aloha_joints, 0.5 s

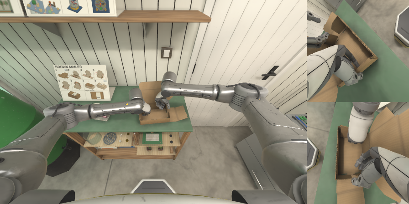R joints 65 37 -75 100 67 -75 13, 606 -83 111, -18 -43 -88, 43 77 -46, 35, tips 14 25 134, 25 76 135, 7 76 135, -11 77 131. L joints 52 36 -73 103 50 -70 -13, 597 94 37, 19 44 -88, -10 90 43, 8, tips 16 -35 132, 17 -70 134, 7 -49 68, -11 -46 60. Torso joints 858. Base. Head 0 48. Camera 135 0 694, 67 0 -75, 0 -100 0
[0.913, 0.633, -1.272, 1.793, 0.876, -1.213, -0.233, 0.08, 0.016, -0.035, 0.132, 0.017, -0.070, 0.134, 0.007, -0.049, 0.068, -0.011, -0.046, 0.060, 1.138, 0.654, -1.302, 1.752, 1.174, -1.303, 0.234, 0.34, 0.014, 0.025, 0.134, 0.025, 0.076, 0.135, 0.007, 0.076, 0.135, -0.011, 0.077, 0.131, 0.858, 0.000, 0.000, 0.000, 0.000, 0.837]

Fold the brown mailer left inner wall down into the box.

[0.922, 0.622, -1.283, 1.782, 0.874, -1.236, -0.227, 0.00, 0.016, -0.065, 0.119, 0.024, -0.032, 0.114, 0.007, -0.049, 0.068, -0.011, -0.046, 0.060, 1.026, 0.672, -1.235, 1.842, 0.940, -1.224, 0.609, 0.34, 0.015, 0.025, 0.134, 0.025, 0.077, 0.135, 0.007, 0.076, 0.135, -0.011, 0.077, 0.131, 0.858, 0.000, 0.000, 0.000, 0.000, 0.836]
